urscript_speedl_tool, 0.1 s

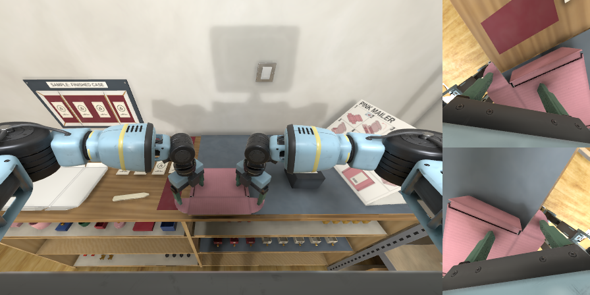R 104 490 308, -1 100 -5, 65 -3 -76, 95. L -115 490 309, 0 100 -5, 66 4 75, 94. Base. Head 0 41. Camera 584, 0 66 75, 100 0 0

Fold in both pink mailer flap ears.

speedl(in_tool([0.013, 0.011, 0.001, 0.04, 0.04, -0.30]), a=5) # right
rq_move(33) # right
speedl(in_tool([0.013, -0.010, 0.003, 0.02, 0.03, 0.27]), a=5) # left
rq_move(32) # left
set_base([0.000, 0.000, 0.00])
set_head([0.00, 0.00])
